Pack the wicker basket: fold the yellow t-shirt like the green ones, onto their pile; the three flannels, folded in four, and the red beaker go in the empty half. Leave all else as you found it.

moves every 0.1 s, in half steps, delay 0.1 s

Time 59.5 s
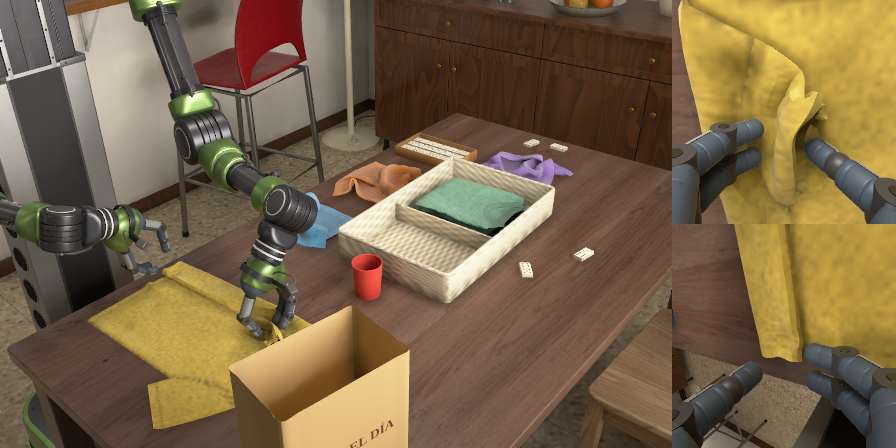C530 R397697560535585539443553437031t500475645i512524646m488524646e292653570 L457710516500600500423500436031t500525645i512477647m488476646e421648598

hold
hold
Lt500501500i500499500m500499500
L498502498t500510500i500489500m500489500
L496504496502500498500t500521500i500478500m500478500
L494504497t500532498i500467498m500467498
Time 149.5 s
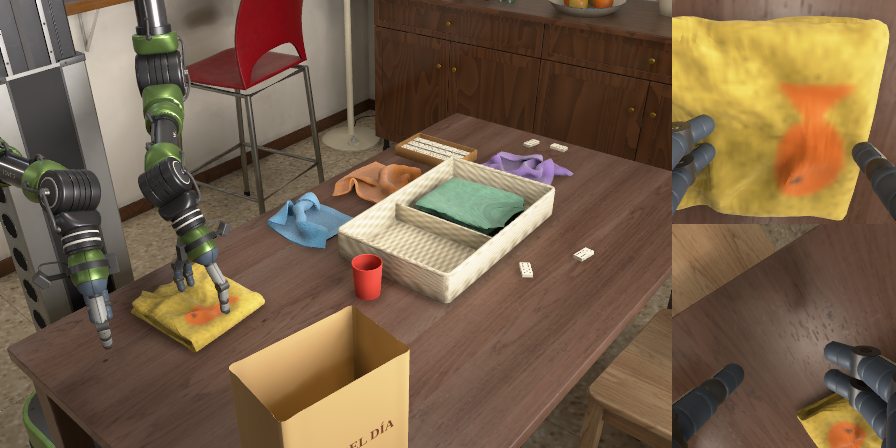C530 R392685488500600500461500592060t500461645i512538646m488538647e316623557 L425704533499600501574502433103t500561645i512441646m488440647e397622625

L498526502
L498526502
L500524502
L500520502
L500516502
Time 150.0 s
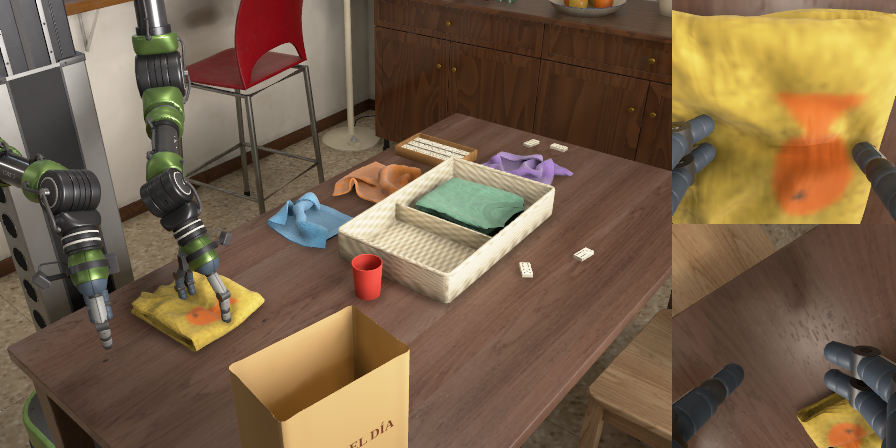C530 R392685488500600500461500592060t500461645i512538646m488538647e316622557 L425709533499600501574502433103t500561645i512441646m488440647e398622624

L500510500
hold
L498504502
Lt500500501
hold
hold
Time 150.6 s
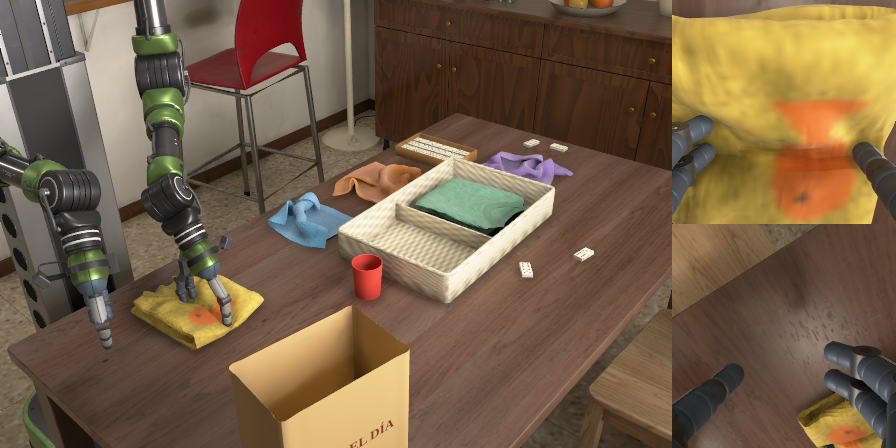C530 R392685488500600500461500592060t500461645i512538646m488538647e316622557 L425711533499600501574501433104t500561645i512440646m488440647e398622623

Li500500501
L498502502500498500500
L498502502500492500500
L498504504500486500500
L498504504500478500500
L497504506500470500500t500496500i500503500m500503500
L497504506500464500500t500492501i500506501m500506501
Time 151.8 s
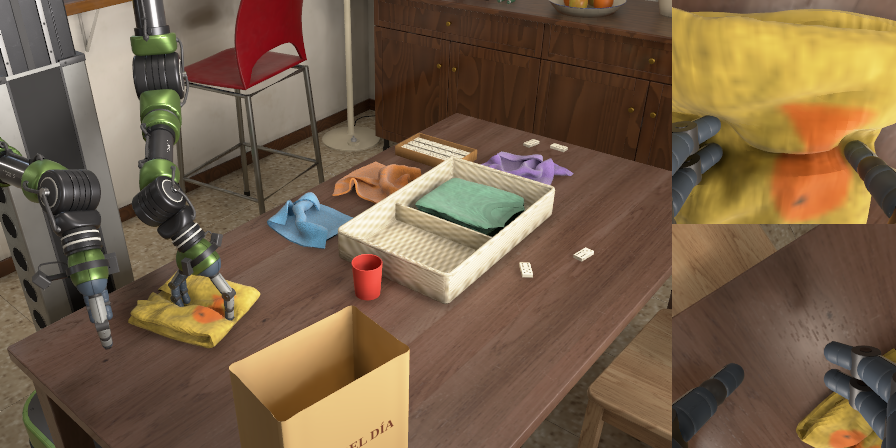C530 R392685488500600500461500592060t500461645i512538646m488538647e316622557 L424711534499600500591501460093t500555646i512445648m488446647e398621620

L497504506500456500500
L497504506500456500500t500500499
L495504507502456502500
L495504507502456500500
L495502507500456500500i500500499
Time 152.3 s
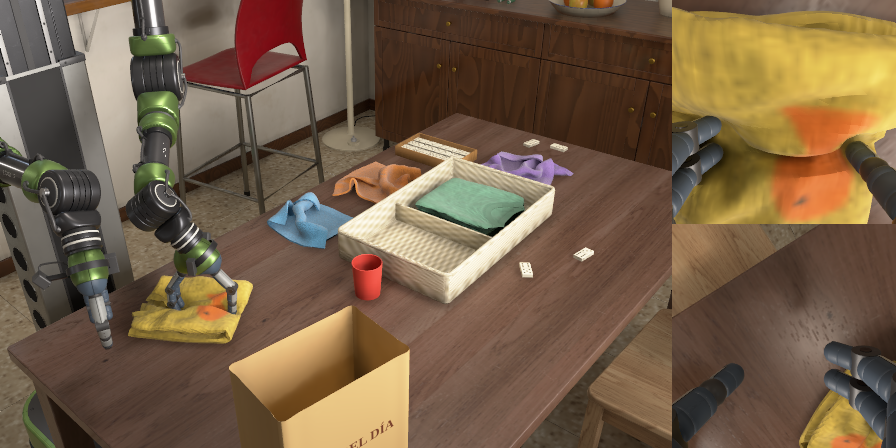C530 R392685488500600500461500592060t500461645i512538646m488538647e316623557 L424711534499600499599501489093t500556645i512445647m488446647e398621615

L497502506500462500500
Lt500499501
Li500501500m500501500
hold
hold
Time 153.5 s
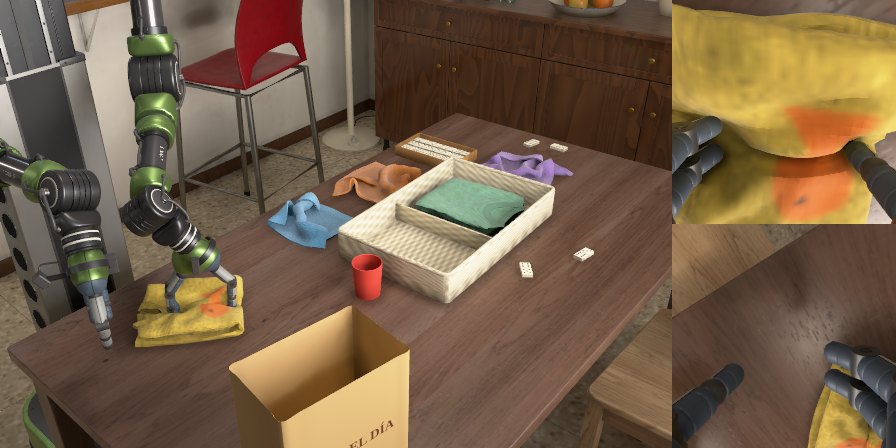C530 R392685488500600500461500592060t500461645i512538646m488538647e316623557 L423711535499600499598501519093t500556646i512446646m488446647e398620611

L497500506500458502500t500499500
L496500504500456500500
L497502506500456500500
L497502506500456500500
L497500506500456500500
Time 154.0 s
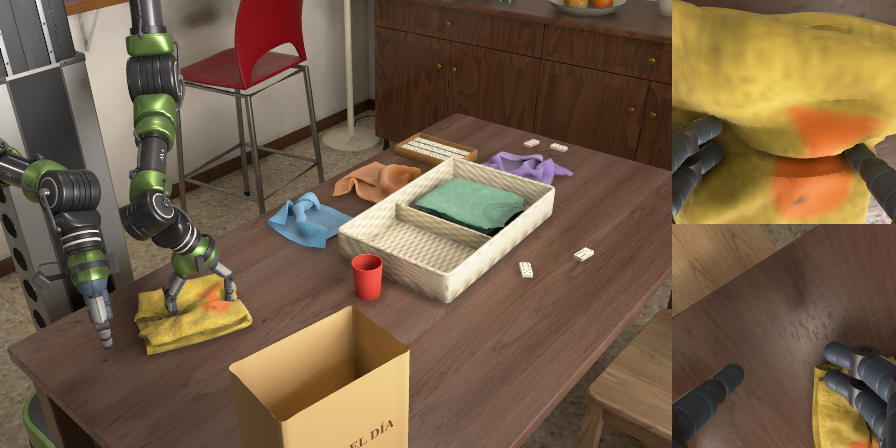C530 R392685488500600500461500592060t500461645i512538646m488538647e316622557 L422711536499600498587501550092t500556646i512446646m488446647e399618605

L496500504500456502500
L496500504500458502500
L496500504500458502500
L494502505500458500500
L495502507500456500500
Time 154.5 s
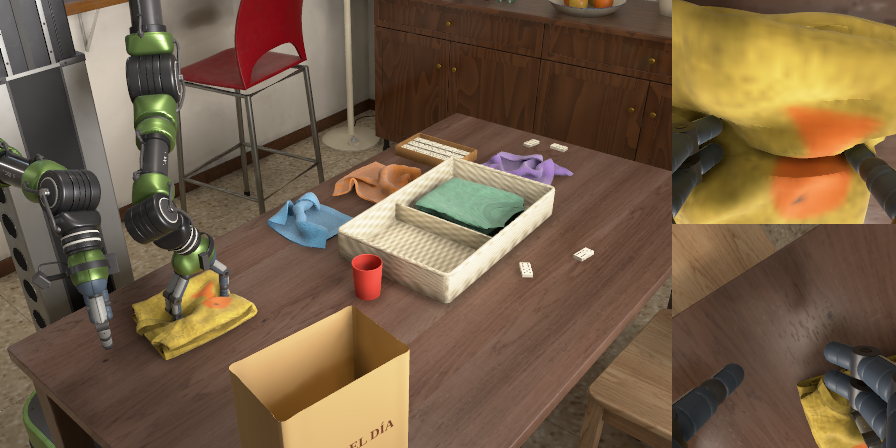C530 R392685488500600500461500592060t500461645i512538646m488538647e316622557 L422711536499600498571502571092t500555646i512446646m488446647e400617602

L496500504500456500500
L497500506500456502500
L497500506500458502500
L496500504500460502500
L498500504500470500500
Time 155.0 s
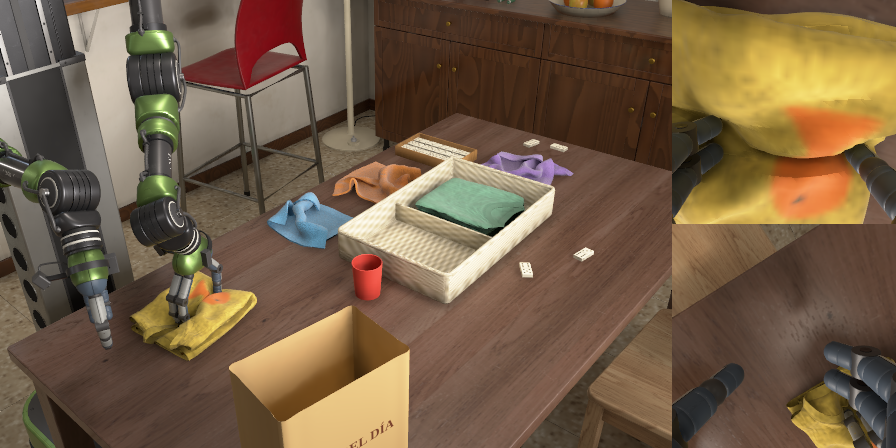C530 R392685488500600500461500592060t500461645i512538646m488538647e316622557 L421711537500600498546502589092t500556646i512446646m488446647e401615598

hold
hold
hold
L498502502
hold
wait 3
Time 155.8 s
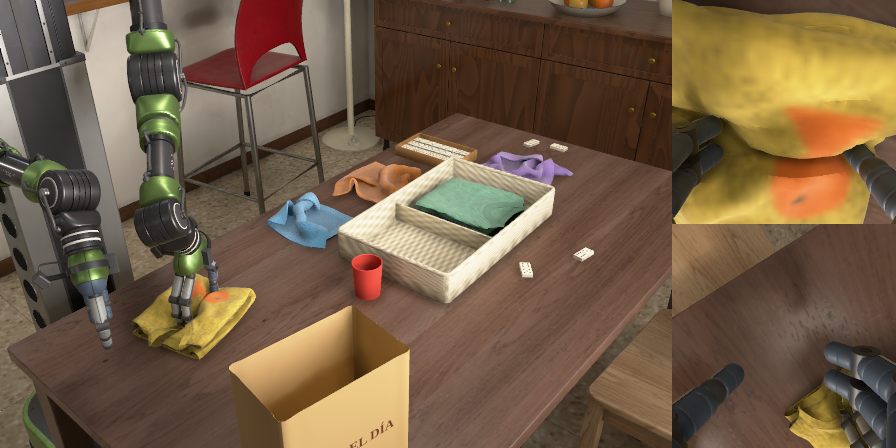C530 R392685488500600500461500592060t500461645i512538646m488538647e316622557 L421711537500600499537501593092t500555646i512446646m488446647e402614597

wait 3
L498500502498498500500
L498500502498486500500
L498500504498474502500
L496500504500462502500
L496502504500458500500
L496502504500458500500
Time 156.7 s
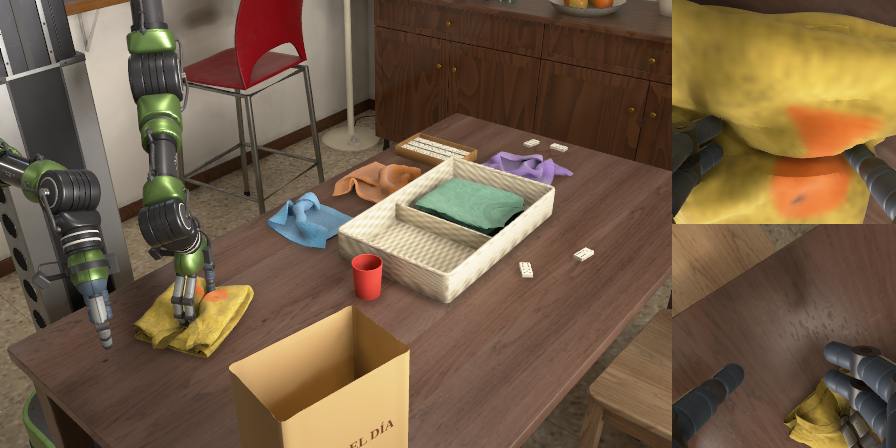C530 R392685488500600500461500592060t500461645i512538646m488538647e316622557 L421711537500600498524502597092t500555646i512446646m488446647e402614596

L496500504500458500500
L497500506498456500500
L497500506498456500500
L497502506498456500500
L496500504500458502500
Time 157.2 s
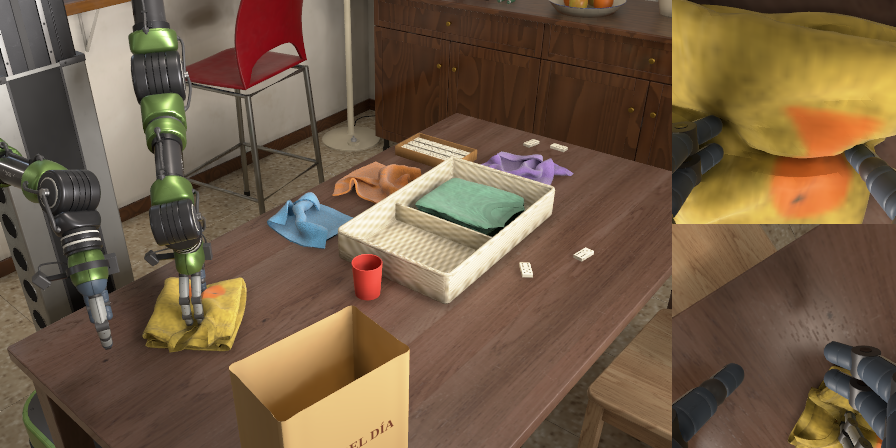C530 R392685488500600500461500592060t500461645i512538646m488538647e316622557 L420711538501600498494502600092t500555646i512446646m488446647e404614596

L496502504500456502500
L496500504500456500500
L496502504498456500500
L494500505498458500500
L494500505498458500500
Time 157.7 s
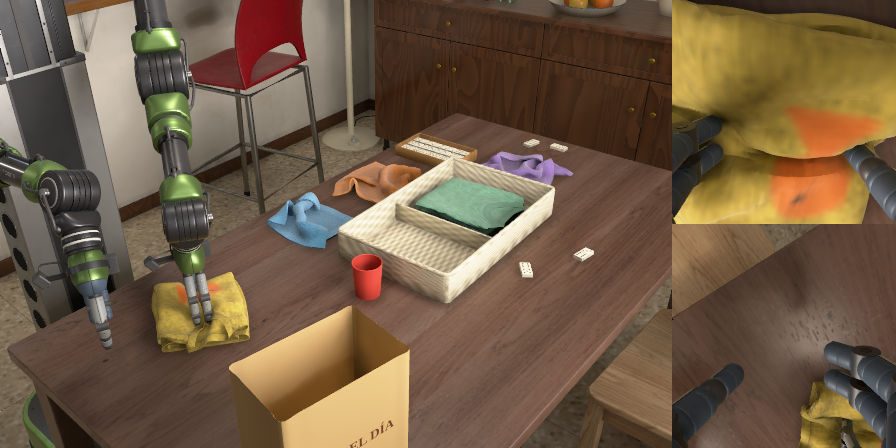C530 R392685488500600500461500592060t500461645i512538646m488538647e316622557 L419711538501600499465502594092t500555646i512446646m488446647e406614596

L496500504498456500500
L496502504500456500500
L496502504500456500500
L496502504500460500500
L496500504498464500500
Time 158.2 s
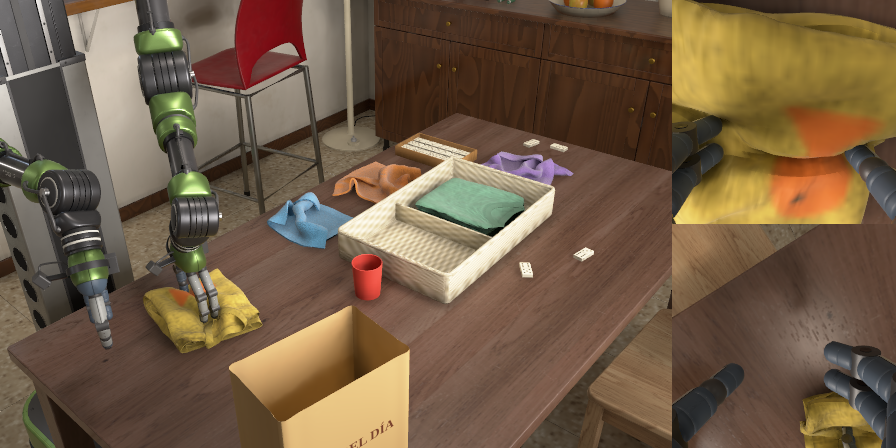C530 R392685488500600500461500592060t500461645i512538646m488538647e316622557 L419711539501600499439502579092t500555646i512446646m488446647e406615598

L498500504498472500500
L498500502498478500500
L498502502
hold
hold
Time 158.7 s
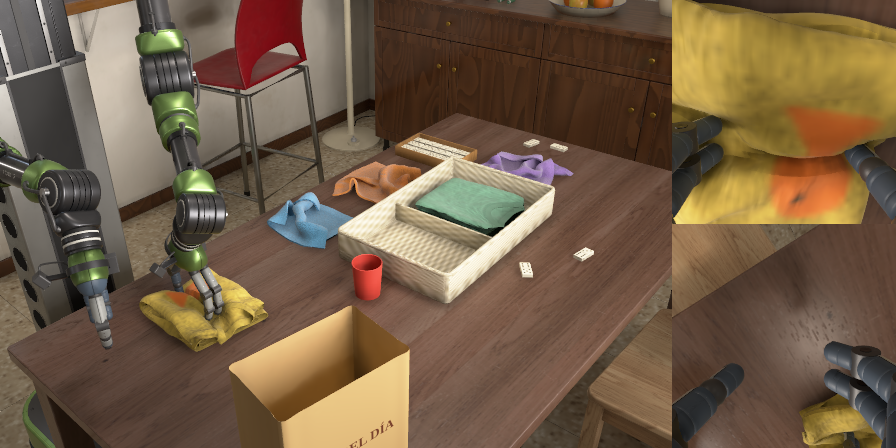C530 R392685488500600500461500592060t500461645i512538646m488538647e316622557 L418711539501600499426502568092t500555646i512446646m488446647e407616601

hold
L498498502
L498492502
L498488502t500501500i500499500m500499500
L500484502i500498500m500498500
L500478500
L500472502
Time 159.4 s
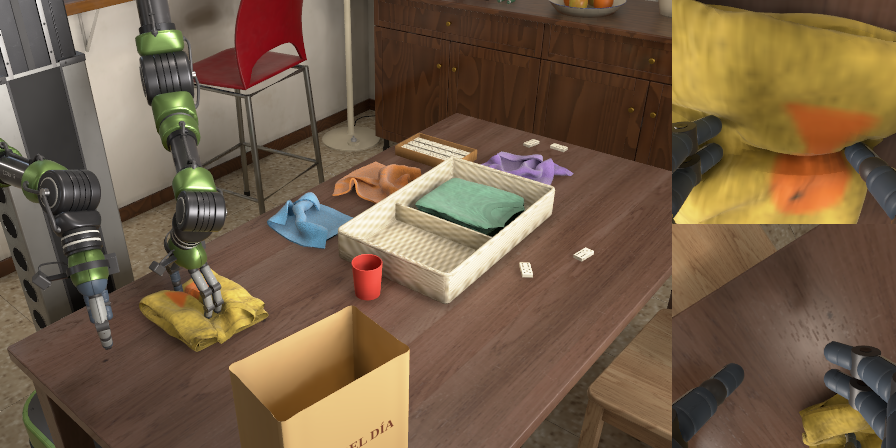C530 R392685488500600500461500592060t500461645i512538646m488538647e316623557 L418710539501600499426502567093t500556646i512446647m488446647e406616602

L500466502
L498460502
L498456502
L500454502
L500466502
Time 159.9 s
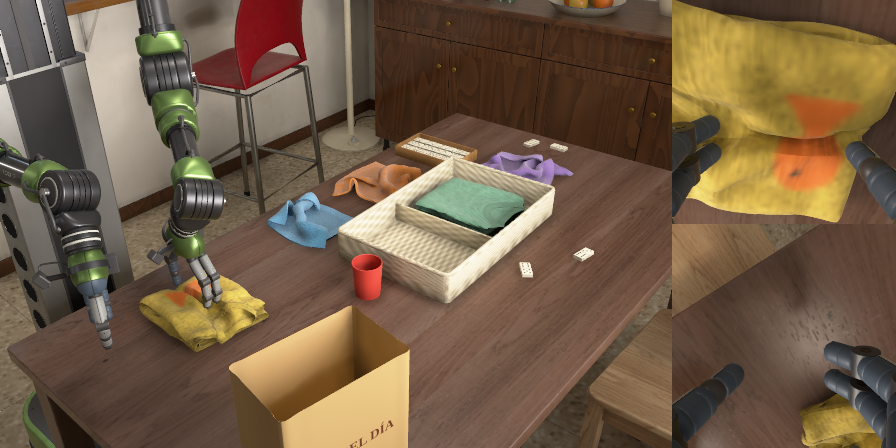C530 R392685488500600500461500592060t500461645i512538646m488538647e316622557 L418703539501600498426502567094t500556646i512445647m488445647e405618606

hold
hold
hold
hold
Rt500502500i500498500m500498500 L504500496496504500500t500492500i500509500m500507500
Rt500511498i500492499m500492499 L507498489490508499500t500488500i500512500m500511500
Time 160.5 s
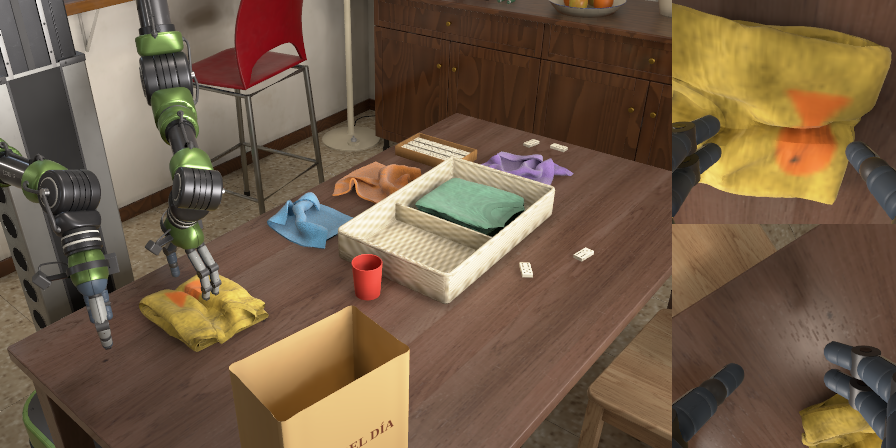C530 R392685488500600500461500592060t500461645i512538646m488538647e316622557 L418699539501600498426502567094t500556646i512445647m488445647e405618607

Rt500503500i500498500m500498500 L516496480482514500500t500489500i500512500m500511500
Rt500512498i500490499m500490499 L521494472476518498500t500489500i500512500m500511500
Rt500498501i500500501m500501501 L527492467470524499500t500489500i500511500m500511500
L531490463464528497500t500496500i500503500m500502500
Rt500494501 L533488463462532498500t500486497i500511498m500511498
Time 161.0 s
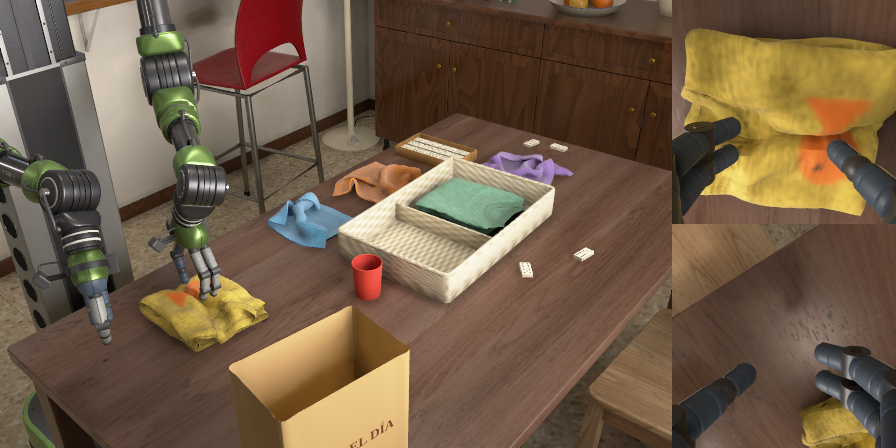C530 R392685488500600500461500592043t500471644i512530646m488530646e316622557 L422698535501599486433511573062t500540646i512462647m488460647e405618608

Ri500502500m500502500 L533486465462532498500t500497500i500502500m500502500
L533484467465534495500t500488498i500510499m500510499
L531482469467536493500t500504501i500498501m500500501
L531480469467538491500
L528478473467538489500m500497500
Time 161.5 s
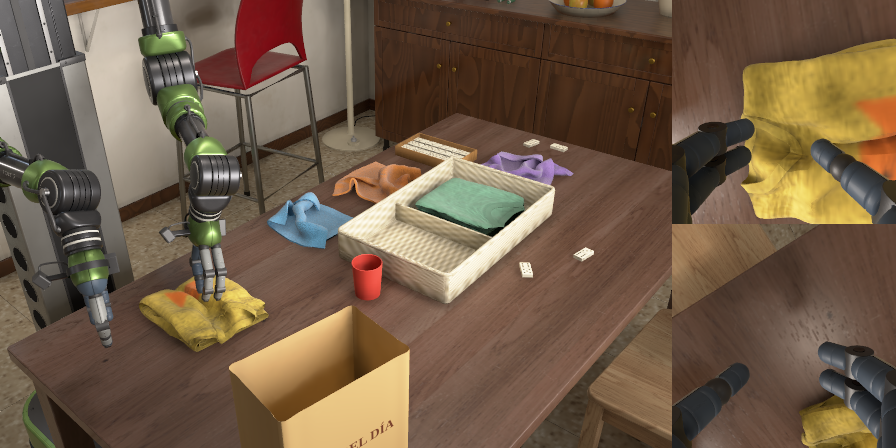C530 R392685488500600500461500592052t500465645i512534647m488534647e316622557 L428695526496592462452532582043t500529644i512470646m488469646e406619611

L526478477469538489500
R500498502 L525478484471540487500
R502498504500498500500 L523478486475542486500
R505498506 L521478488476542484500
R507500507500496500500 L519478488476542484500
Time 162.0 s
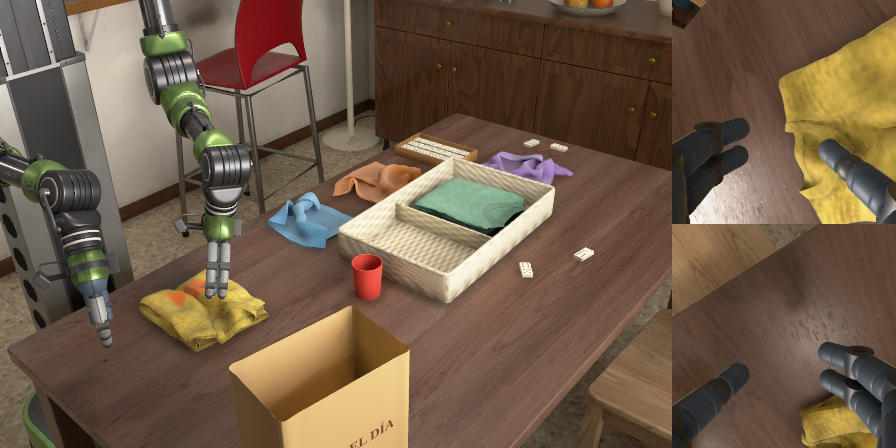C530 R392685488500600500461500592052t500465645i512534647m488534647e316622557 L433691521489583445478552582052t500535645i512466647m488466646e406620614

R507500507 L515480493476542484500
R509500509500496500500 L512482495478542484500
R509500509500496500500 L508482499482542482500
R511500511500496500500 L506484501484544479500
R511500511500494498500 L506486503486544479500
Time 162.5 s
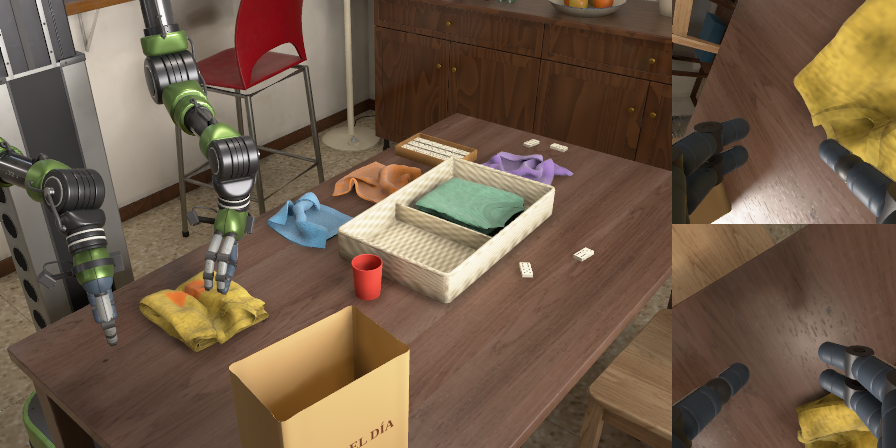C530 R393685489500600500459500591052t500465645i512534647m488534647e317623556 L437687519480575437509566575052t500535645i512466647m488466646e406620616

R513500511 L507488505486544479500
R513500513500494500500 L507490505488544479500
R515500515500494500500 L505494510490544479500
R518500516500492500500 L505496510492544479500
R522500516500490500500 L503496512494544478500
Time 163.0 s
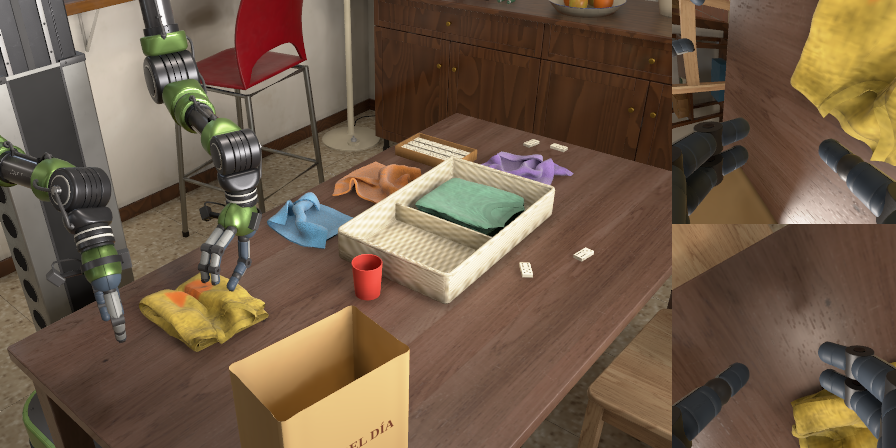C530 R396685491500600500455500589052t500465645i512534647m488534647e317623556 L438685519471573438541568561052t500535645i512466647m488466646e405621618

R524502518500490500500 L501496514494544478500
R526502520500490500500 L500498516496544476500
R526502522500490500500 L500500518496544476500
R528500521500490500500 L500500516498544476500
R528500521500488500500 L500500516500544476500
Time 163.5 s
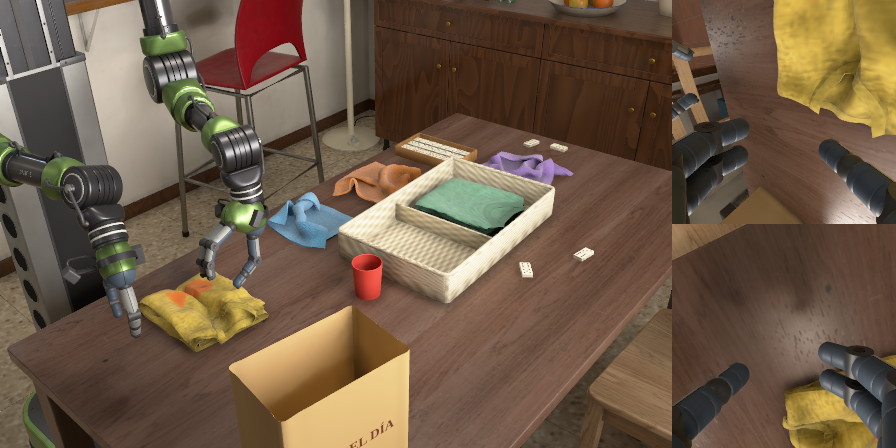C530 R401686495500600500449500586052t500465645i512534647m488534647e319623555 L438684522464576445567562541052t500535645i512466647m488466646e404621620

R528502521500488500500 L500502518502544476500
R528502523500488500500 L500504520502544476500
R528502523500488498500 L502506520502544476500
R530500523500488498500 L504506520502544476500
R530500523500488498500 L506506520504544476500
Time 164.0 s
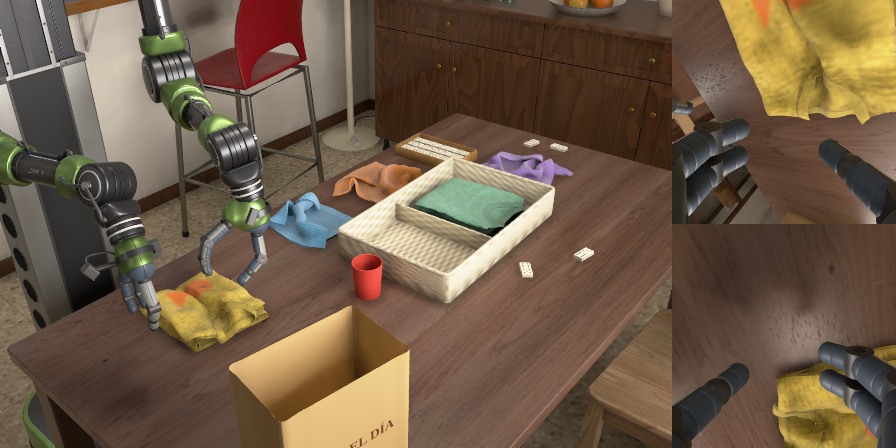C530 R408687499500600499442500581052t500465645i512534647m488534647e321623553 L439686526462583459587547514052t500535645i512466647m488466646e403622622

R530502521500488500500 L508506519504544476500
R528502523502488500500 L508506517506544473500
R528502521502490500500 L508506517506544473500
R528500523500490500500 L508506517508542473500
R528502521500490500500 L508506519508542473500
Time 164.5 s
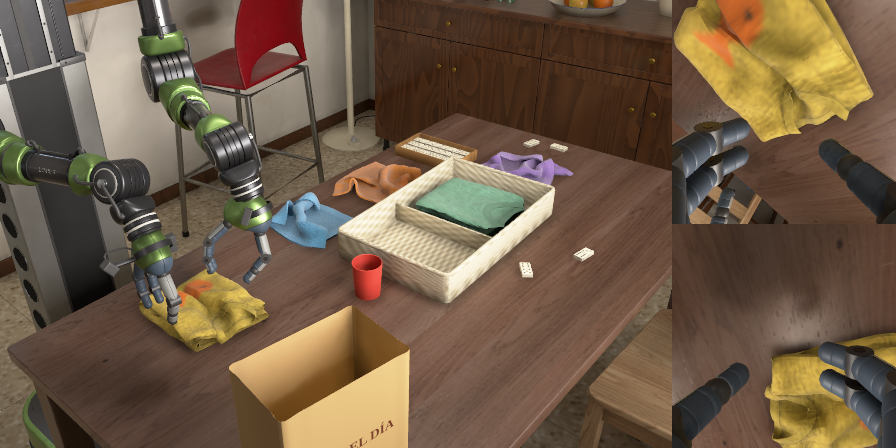C530 R414687503500600500436500577052t500465645i512534647m488534647e324623552 L440687530466590472594532489052t500535645i512466647m488466646e402622623

R526502522500488500500 L510504519508542473500
R524502518500490500500 L512502519510542473500
R522500518500490500500 L512500517510540473500
R520500516500492500500 L514498517510540473500
R517500514500492498500 L515498515509540471500
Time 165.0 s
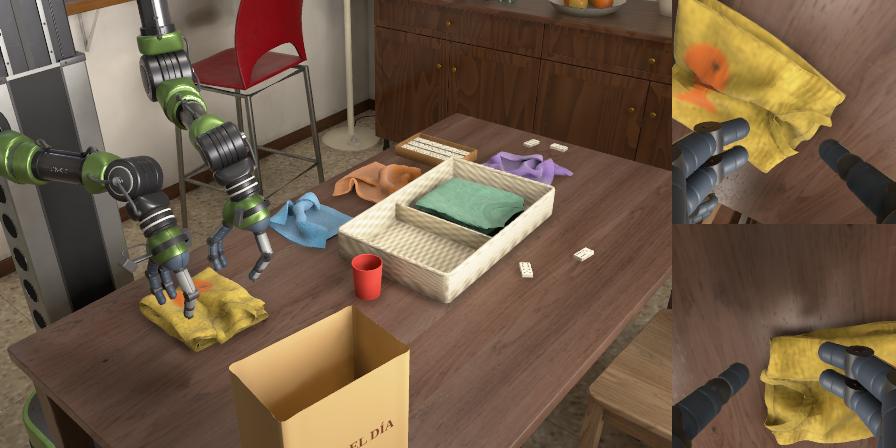C530 R420688507500600500430500571052t500465645i512534647m488534647e328622551 L443688534479597487590515460052t500535645i512466647m488466646e400622625

R517500512500494498500 L517498512511540471500
R513500511500494498500 L517498510512538473500
R511500509500494500500 L517498510510532477500
R509500507 L515498509506526481500
L511498507505520486500
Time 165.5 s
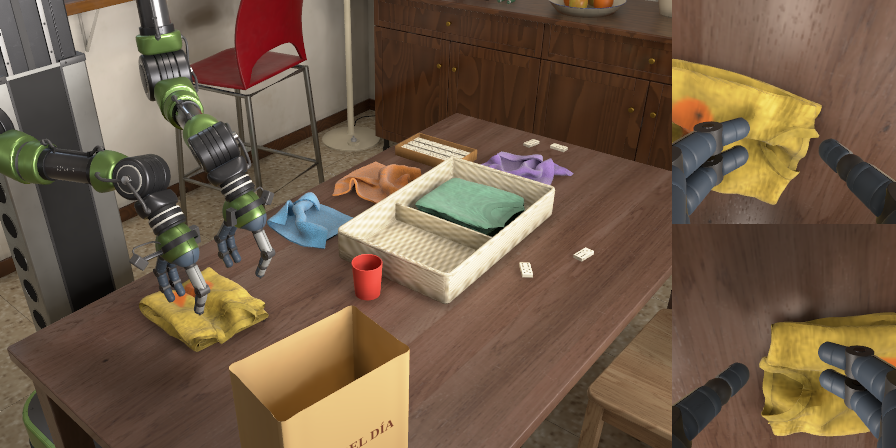C530 R423688509500600500427500568052t500465645i512534647m488534647e329622550 L447688536494600497580503439052t500535645i512466647m488466646e400622626

R502498504
hold
hold
hold
hold
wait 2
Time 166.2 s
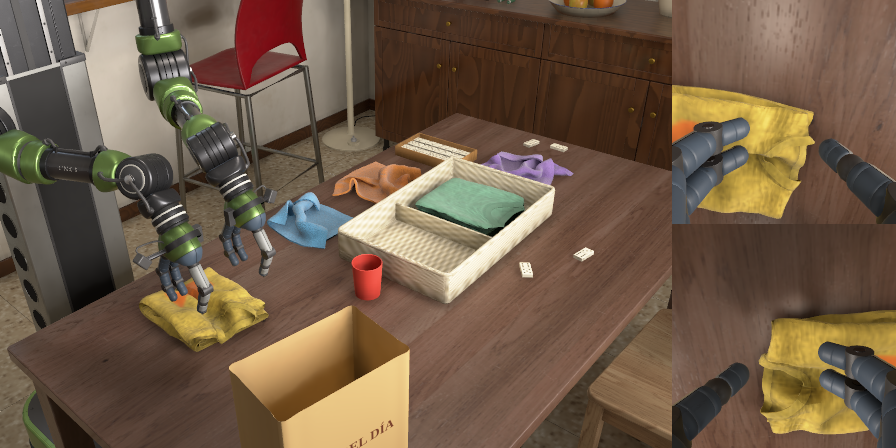C530 R424688510500600500426500567052t500465645i512534647m488534647e329622550 L449688537500600500574500433052t500535645i512466647m488466646e399622627

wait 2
R498504502 L498504498500502500500
R498510504500498500500 L498510496500506500500
R497520506502498502500 L497518492502510502500
R497526508 L497526490502514502500
R497534508502498502500 L497534486502516502500
R497540508502498502500 L497540486502520502500
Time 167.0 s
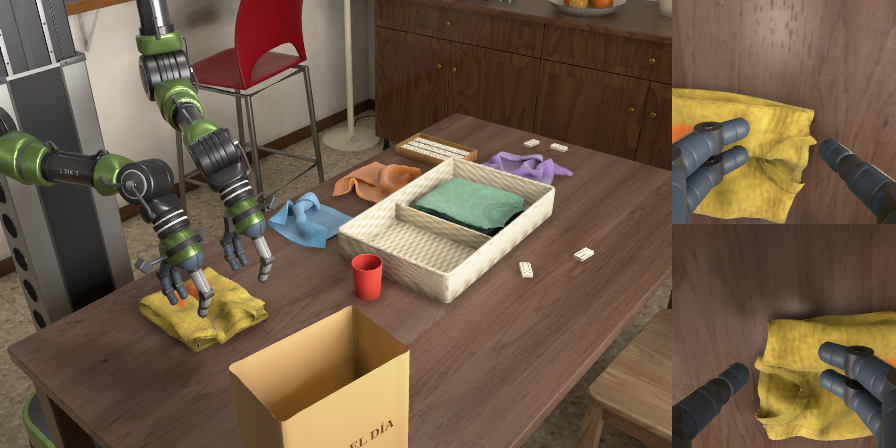C530 R423691511499600501426499567052t500465645i512534647m488534647e330622550 L448691536499600501570501429052t500535645i512466647m488466646e400622626

R495544507 L499544486502520502500
R497544506502498502500 L499544490502522502500
R496546504502498502500 L497546494502518502500
R498546504 L498544496500516502500
R498546502502500502500 L498546498500510502500
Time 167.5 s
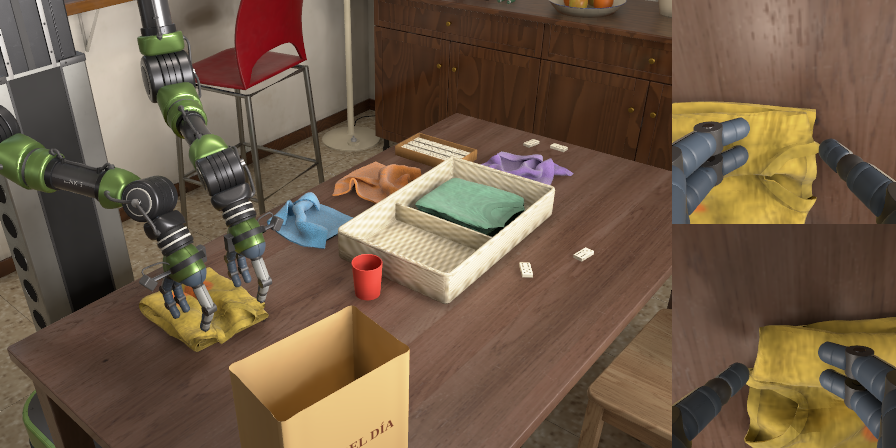C530 R423701512497600502425497566052t500465645i512534647m488534647e332622550 L448700533498600503559503420052t500535645i512466647m488466646e402622621

R498544502 L500546502
R498542500 L498542502
R498538502 L498538502
R498530500 L498530500
R498522502 L498522500
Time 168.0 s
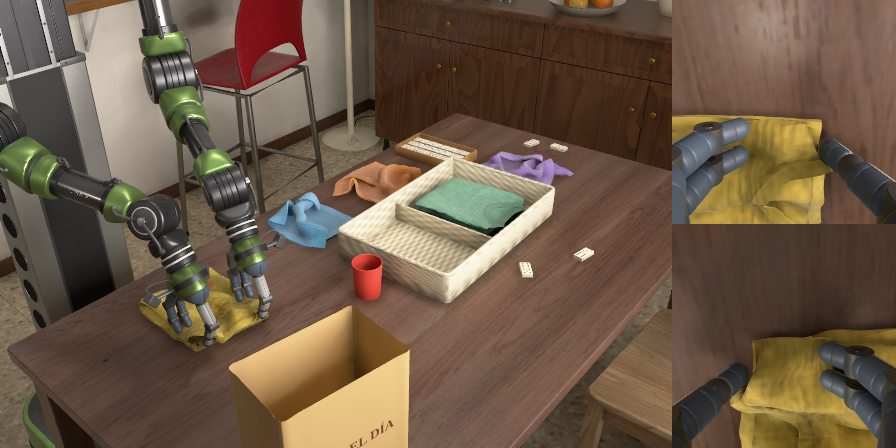C530 R423709512497600503425495566052t500465645i512534647m488534647e335622548 L448709533497600503557504418052t500535645i512466647m488466646e404621618

R498514502
R498512502m500499500 L500508502m500501501
L500508502
Rm500499501
hold
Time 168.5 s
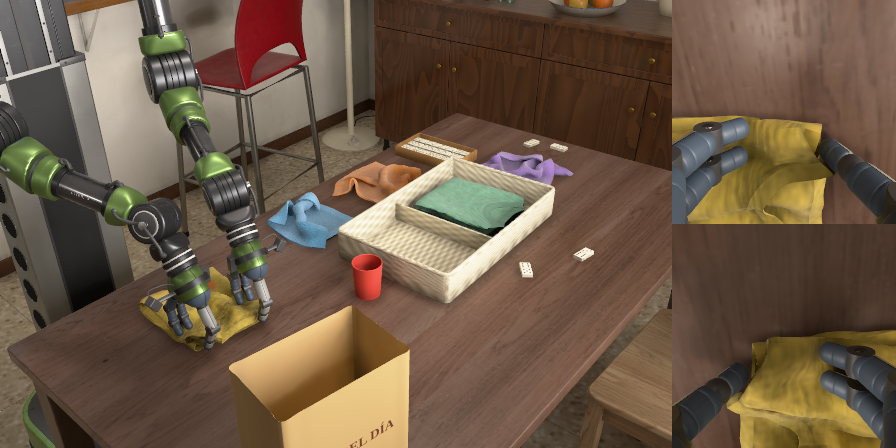C530 R423711512497600504425495565053t500465645i512534646m488535645e337621548 L448711533497600503556504418053t500535645i512466647m488465646e405620617

hold
Rm500498502
Ri500499500 Lm500502502
Rm500498502
hold
Rm500498502
hold
Ri500499501 Lm500502501
hold
R496510500498500500500 L498508502502500500500
R498512500500500502500i500498500
R498512500502502504500m500498501 L500508502504500502500m500503501
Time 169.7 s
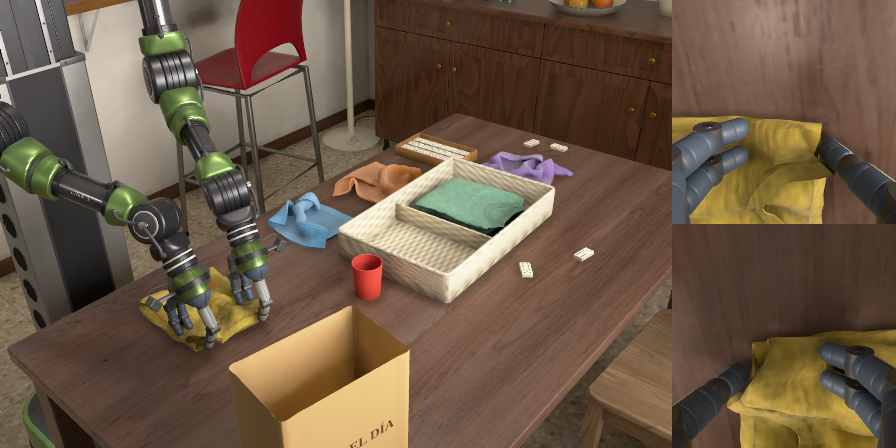C530 R423710512496600504424494565052t500465645i512534647m488534647e337621548 L448711533496600504556506418053t500535645i512466647m488465647e405620616

R498512500502502504500 L500508502504498502500
L500508502504498502500
hold
hold
hold
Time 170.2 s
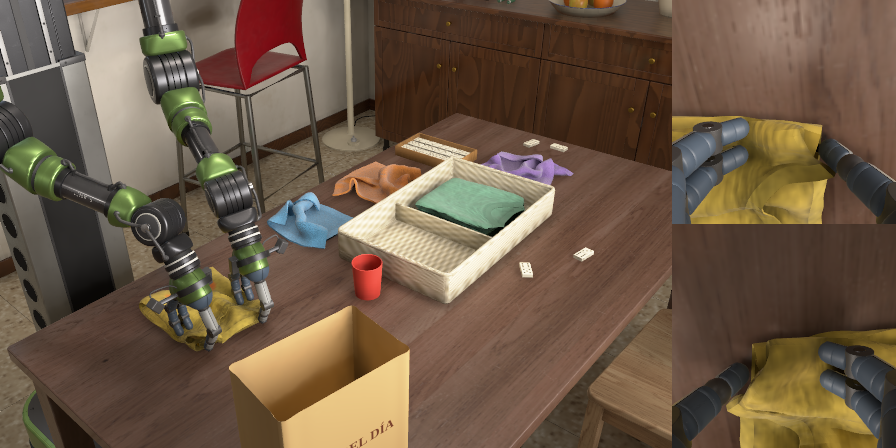C530 R423711512493600507425491565052t500465645i512534647m488534647e339621547 L448711533495600507557509418053t500535645i512466647m488465647e406620614

Rt500502500i500497500m500496501 Lt500498500i500502500m500504500
Rt500505500i500494500m500494500 Lt500495500i500505500m500506500
hold
Rt500505500i500494500m500499500 Lt500495500i500505500m500501500
Rt500505500i500494500 Lt500495500i500505500
Rt500505500 Lt500495500i500505500
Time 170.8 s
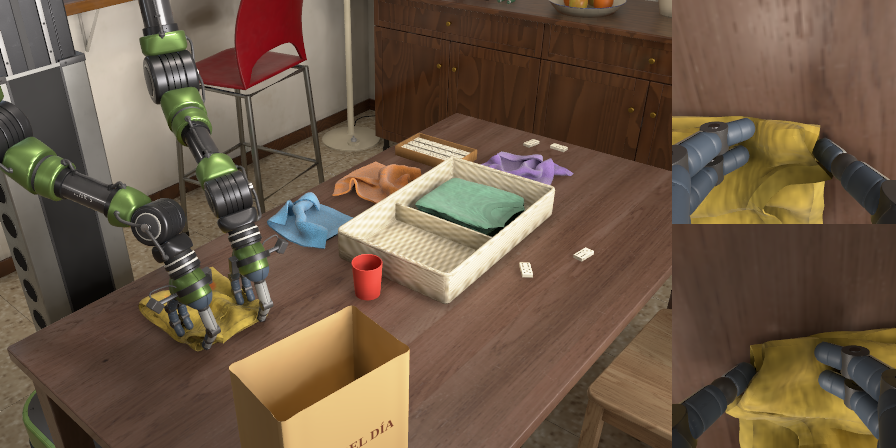C530 R423711512493600507425491565045t500470645i512531647m488534646e339621547 L448711533495600507557509418044t500530646i512471647m488466646e406620614

Rt500505500i500494499 Lt500495500i500505500m500500501
Rt500505500i500494499m500500501 L498506502t500495500i500505500
Rt500505500 Lt500495500i500506500
Rt500505500 Lt500495500i500506500
Rt500505500 Lt500495500i500506499
